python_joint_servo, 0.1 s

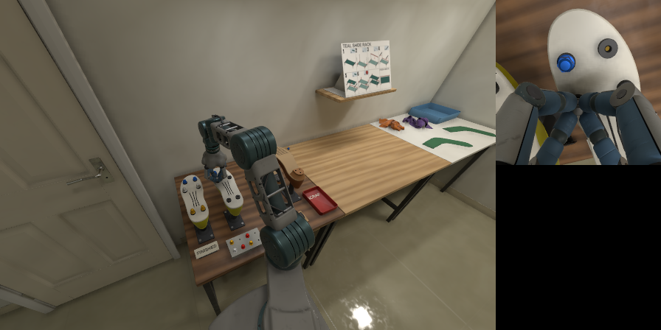R joints 23 -35 31 80 0 69 164, 649 26 202, 0 0 -100, -88 -48 0, 11, tips 0 -15 155, 14 0 155, 0 15 155, -15 0 155. Torso joints 582. Base. Camera 19 130 794, 71 -30 -64, -39 -92 0
arm.servo_j([0.409, -0.614, 0.538, 1.391, -0.005, 1.211, 2.856])
arm.gripper.move(0.011)
arm.move_thumb(0.000, -0.015, 0.155)
arm.move_index(0.014, 0.000, 0.155)
arm.move_middle(0.000, 0.015, 0.155)
arm.move_ring(-0.015, 0.000, 0.155)
torso.move(0.582)
base.move(0.000, 0.000, 0.000)

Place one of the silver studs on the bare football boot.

arm.servo_j([0.408, -0.613, 0.538, 1.388, -0.002, 1.214, 2.851])
arm.gripper.move(0.000)
arm.move_thumb(0.000, -0.012, 0.153)
arm.move_index(0.007, 0.001, 0.151)
arm.move_middle(0.001, 0.006, 0.151)
arm.move_ring(-0.007, 0.001, 0.152)
